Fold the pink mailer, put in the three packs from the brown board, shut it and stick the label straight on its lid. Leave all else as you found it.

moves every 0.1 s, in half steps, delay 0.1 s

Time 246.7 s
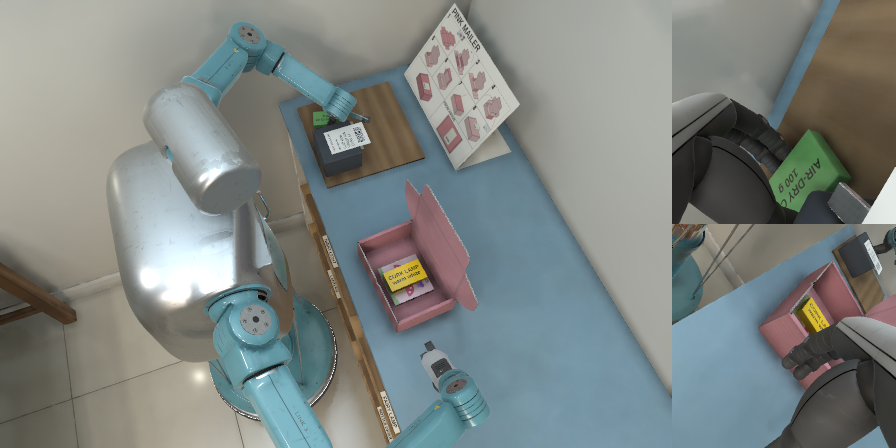C564 R545804304525597496460514590093t515492624i521601625m504601625e490737246 L480833501474597501506502400045t516483624i521423626m504422625e432752494

Lt503461487
Lt503459485i499529492m501518495
hold
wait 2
L509478504
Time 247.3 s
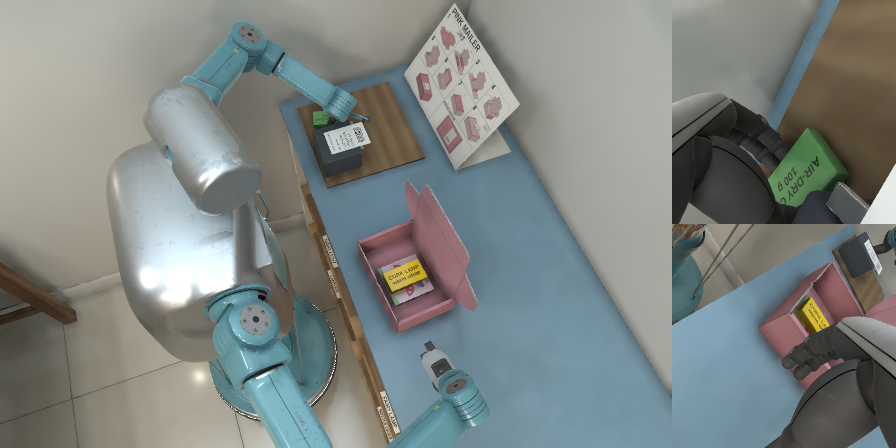C564 R545804304525597496460514590093t515492624i521601625m504601625e490737246 L480833501474597500506502400043t516481624i521423625m504423625e432752494

L522452507
L540426512
L554410513t503461486i500527493m500516496
L564400498499506494500e526460501
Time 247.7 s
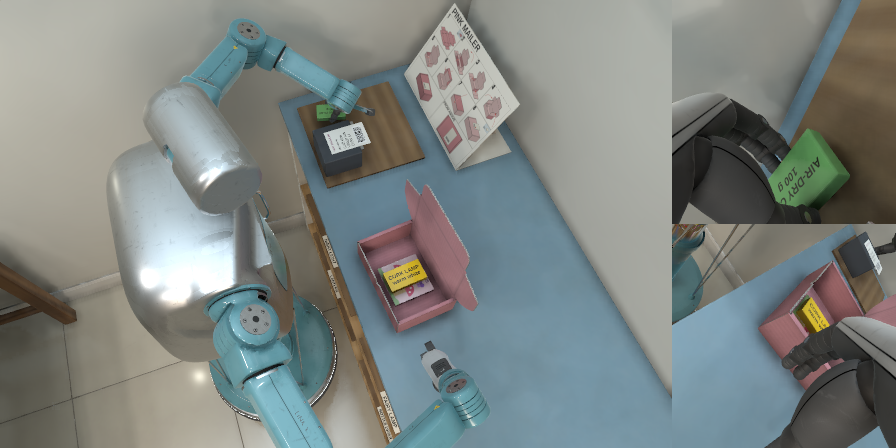C564 R545804304525597496460514590093t515492624i521601625m504601625e490737246 L486822503474597500506502400043t515482624i521424625m504423625e435748494

L566400477496512488500t503462487i499526493
L564408456494516484500t503463488i499525493
L558426443493520486500t503464488m500515496
L548460429491526492500i499524494
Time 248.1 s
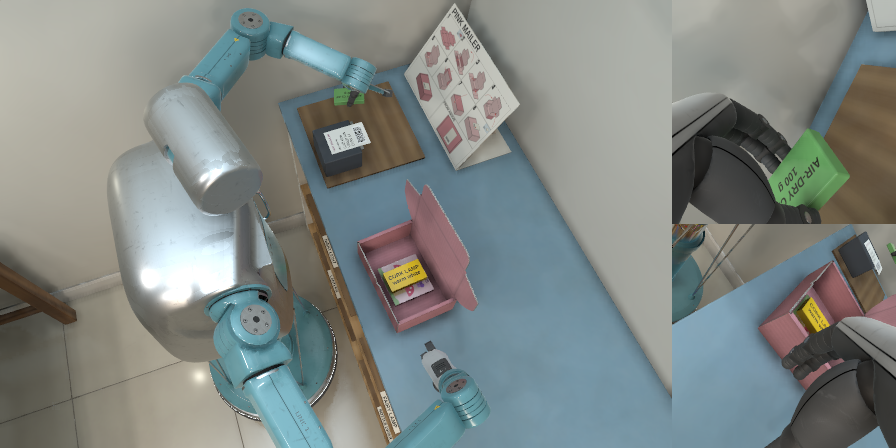C564 R545804304525597496460514590093t515492624i521601625m504601625e490737246 L500802496483599499497498400043t516482624i521424625m504423625e440741494

L537490414489530498500
L528510398488532504500e536504483
L522516385486534507500e545504477
L515518378484536506500e544510474
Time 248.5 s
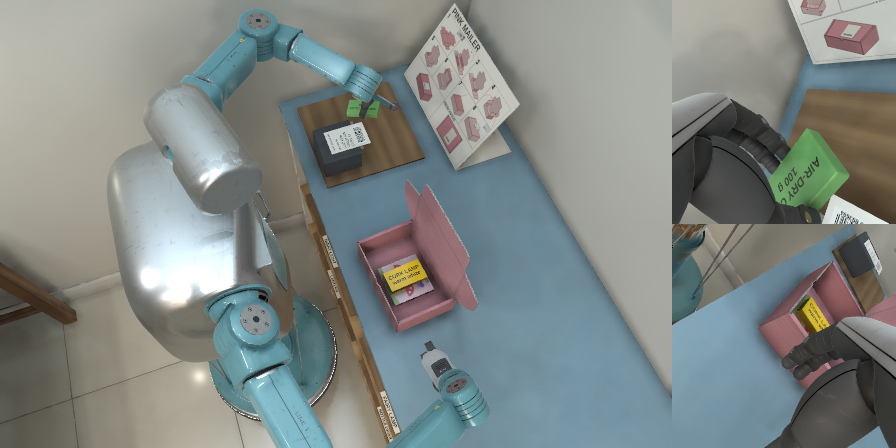C564 R545804304525597496460514590093t515492624i521601625m504601625e490737246 L508800477483598495474491404043t516482624i520423625m504423625e448741490

L509518376483536508500e543516471
L500520379484536509500e543516469
L494520380488536511500
L487520380487536513500
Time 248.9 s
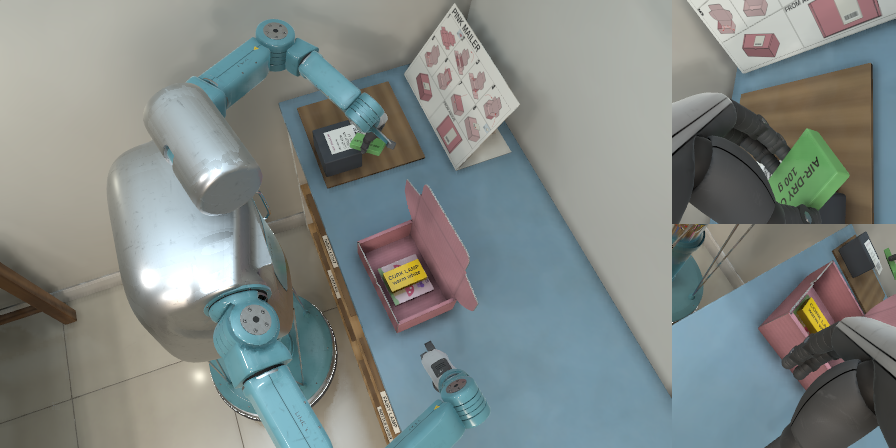C564 R545804304525597496460514590093t515492624i521601625m504601625e490737246 L509804450475596490451478416043t516482624i520423625m504423625e457745483

L484518381488536511500
L490510380488536507500
L497500380491536503500e552508444
L505492378491534499500e554504435
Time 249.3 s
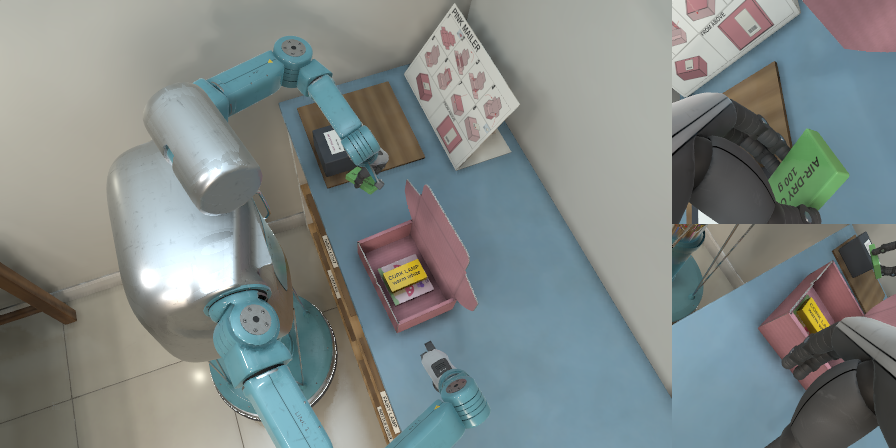C564 R545804304525597496460514590093t515492624i521601625m504601625e490737246 L506807425465593490432468434043t516482624i520423625m504423625e468749473

L510488379492532497500e553500429
L520486381494528494500e551498421
L531486383498524489500e549496413
L540492384502522487500e546494400
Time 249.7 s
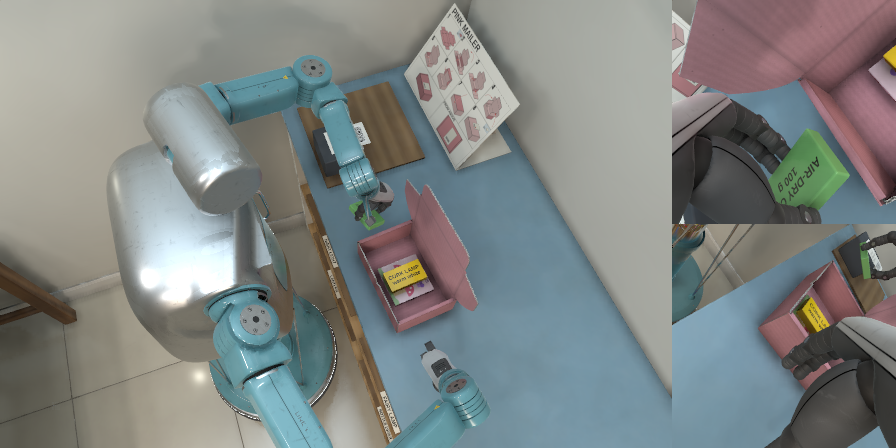C564 R545804304525597496460514590093t515492624i521601625m504601625e490737246 L509804399467594495418468452043t516482624i520423625m504423625e479748455

L546502386507520486500e540494387
L557516401520514482500t502464488e532498374
L567530422530508477500e516518369
L567530451532504474500e500532389
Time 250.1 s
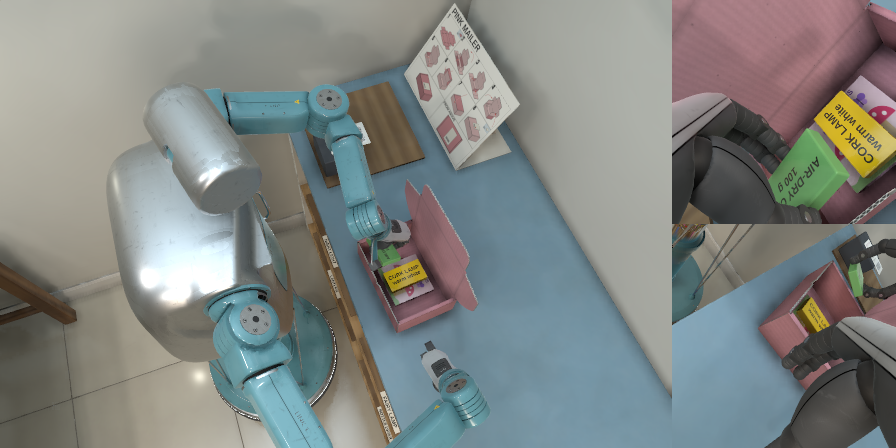C564 R545804304525597496460514590093t515492624i521601625m504601625e490737246 L521806377477597508410482461043t516482624i520423625m504423625e485749429

L557530473527502475500e488540417
L534558492516500484500e478562451
L512588501506500492500e467580473
L502582504e468572486
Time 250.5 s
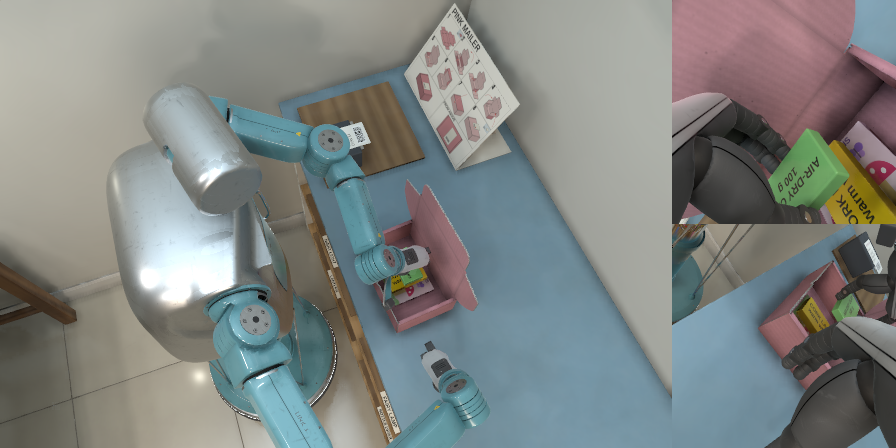C564 R545804304525597496460514590093t515492624i521601625m504601625e490737246 L531816372490597524408501460043t515482624i520423625m504423625e481761416

L499554504t501472493i500519496m501511498e477548492
L499526504t500490498i500506499m500504499e488524497
Lt500501500i500499500m500499500e497508501
L501502503500500500500t500501500
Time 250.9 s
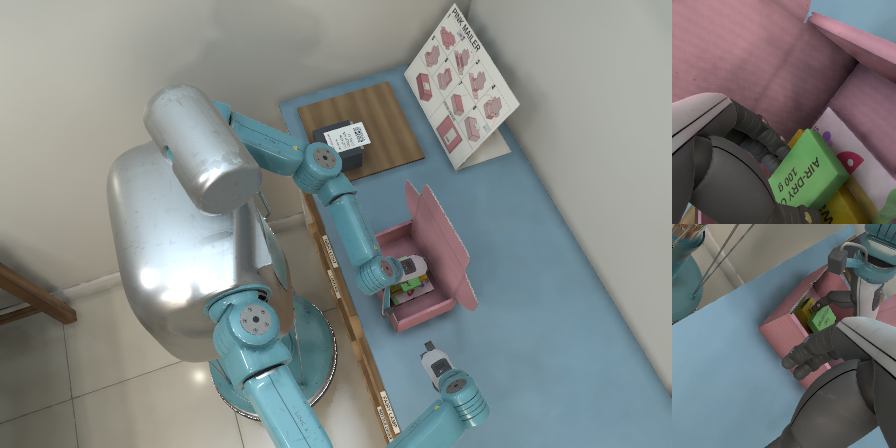C564 R545804304525597496460514590093t515492624i521601625m504601625e490737246 L531826372491597524408502461045t515483624i521423625m504423626e478767415

Lt500501500i500498500m500498500
Lt500501500i500498500m500498500
Lt500505500i500494500m500494500
Lt500511500i500488500m500491500
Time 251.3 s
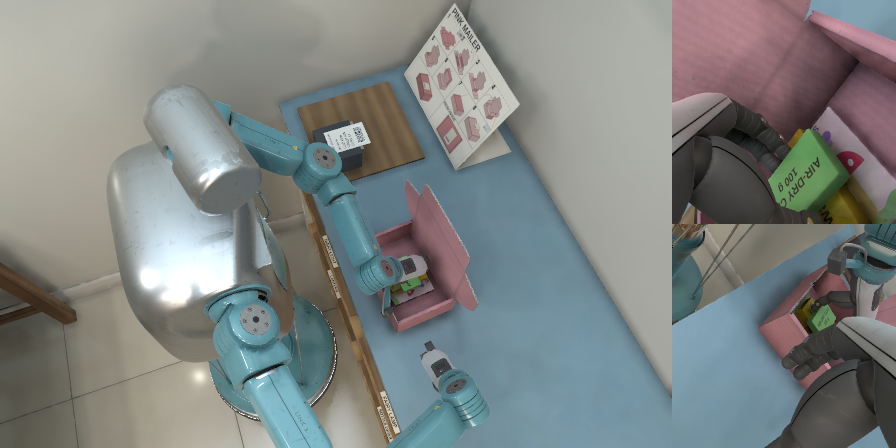C564 R545804304525597496460514590093t515492624i521601625m504601625e490737246 L531826372491597524408502461051t515486624i520420625m504419626e478767415

Lt500508500i500488500m500494500
Li501490500m500498500
Li501499500
Lt500499500i500504500
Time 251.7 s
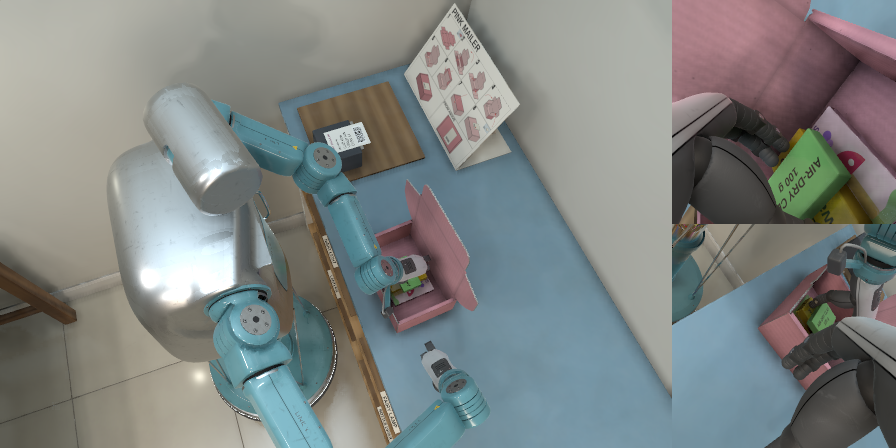C564 R545804304525597496460514590093t515492624i521601625m504601625e490737246 L531826372491597524408502461067t515494624i521408625m504414626e478767415

Li500507500
Lt500497500i500501500m500501500
Lt501485499i500507500m500506499
R502500501500502500500t500503500i500497500m500497500 L498498499t501475497i500513499m501509498
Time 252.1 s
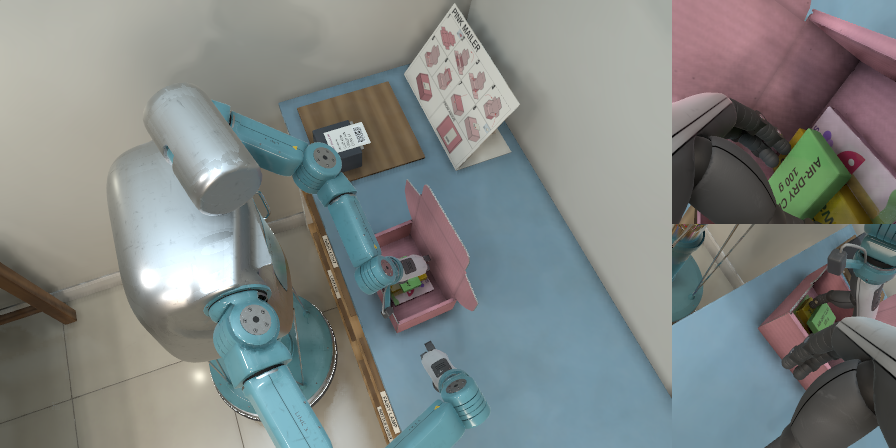C564 R545804304525597496460514590093t515492624i521601625m504601625e490737246 L531826372491597524408502461061t515490624i521413625m504415625e478767415

R509502504504514498500t500507501i500495501m500498500 L500480500t501479498m500507499
R519502508506524494500t500502500i500497500m500498500 L500458500t499509500i500498500m500497500
R523502508509530494500t500502500i500498500m500499500 L500440500t499515501i500495501m500495501
R520500506509526494500t500514501i500490501m500494500 L500444500t499516500i500494500m500494501
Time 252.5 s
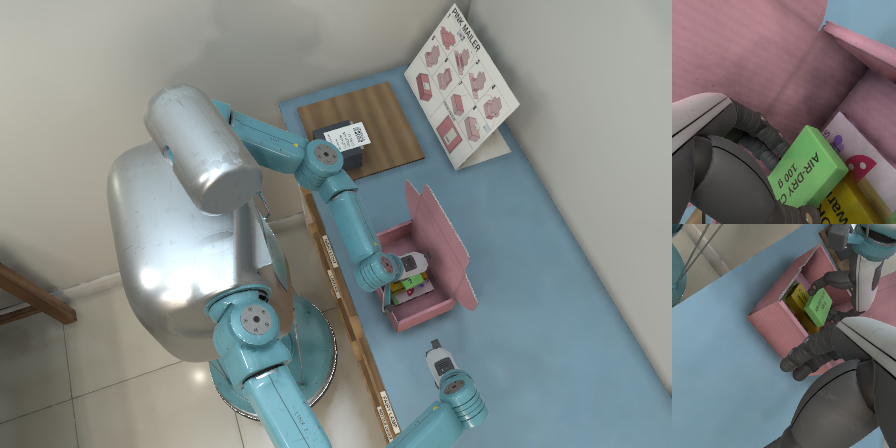C564 R548804305527596496474511596086t515497625i521597625m504599625e489737245 L531818372492597524408502461054t515486624i521417625m504417625e479765417

R511500502t500502500i500499500m500497500 L500470500t500508500i500497500m500497500
Rt500510501i500493501m500496500 Lt500501500
Rt500494499i500504499m499500500 Lt500498500i500501500m500501500
R500500500500500500500 L500498500
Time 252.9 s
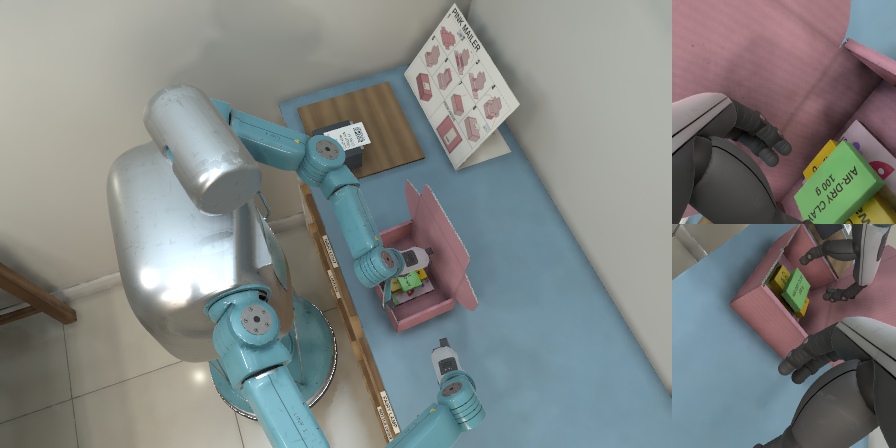C564 R550804306528596497480509597073t515505626i521591626m504594625e489737245 L531815372491597524408502461064t515493624i521414625m504414625e480763417

R502500501501504498500m500501500 L500492500t500498500
R508500503504508498500t500500499i500499500m500498500 L497482498497502501500
R517498507507518497500t500505500i500496500 L482466490488506504500e508486524
R523498508511526495500t500500499i500499500m500499500 L476448482479512505500e516468537
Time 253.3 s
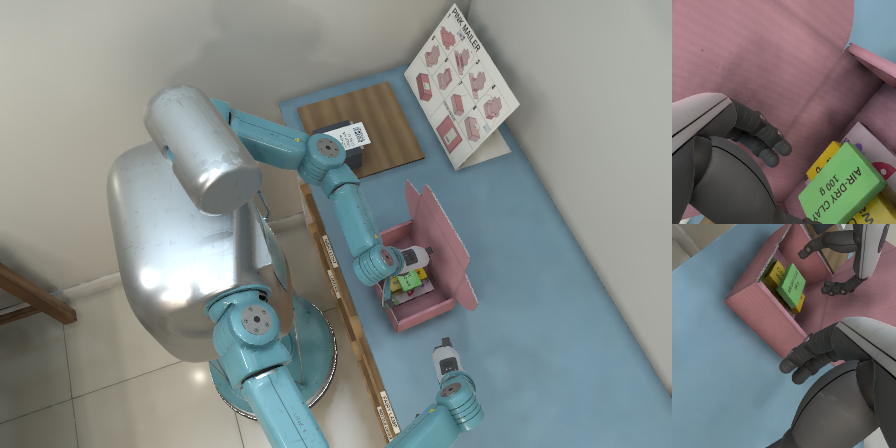C564 R551804306529596497487507599077t515501624i521593625m504593625e488737245 L529811371491597521407499462062t515492624i521414625m504414626e481762419

R525498510513528495500t500503500i500496500m500496500 L483434472477518502500e520450538
R524500507513528495500t500510501i500494501 L492428466476520496500e522440532
R523500506513528495500t500502500i500499500m500499500 L498424467480518491500e520432528
R520500506516528494500t500504500i500496500m500496500 L503420473483516489500e516426526
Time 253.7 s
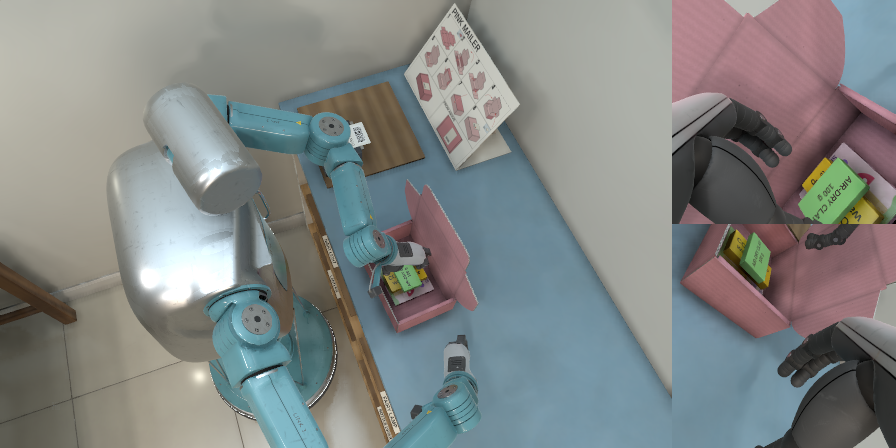C564 R557804308532595500508498600067t515508625i521588626m504590625e488737244 L527796364496600506403497476062t515492624i521414625m504414626e485750426

R520498506518528495500t500502499m500495500 L506418480485514487500e513424523
R520496506518526495500t500504500i500496500m500491500 L508416484486512485500e508430520
R522496507518524495500t500504500i500496500m500495500 L512416486487512484500e504432519
R520496506518524495500t500505500i500496500m500495500 L512416489488512482500e500442522
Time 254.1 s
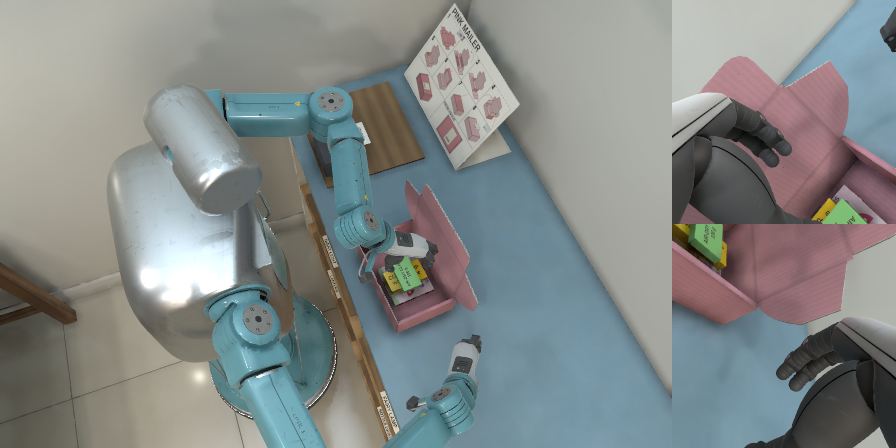C564 R561803310536593506527484595059t515510624i521585626m504583625e486737244 L529778360507600495401506485062t515492624i521414625m504414626e487734431

R518496505521524495500i500496500m500495500 L513418492488510482500e497438522
R518494505521522495500t500504500i500495500m500495500 L519418496489508481500e494440523
R518494505521520495500t500504500i500495500m500495500 L527424503489506481500e492444523
R517492504522520496500t500504500i500495500m500495500 L536432515489500481500e489446524
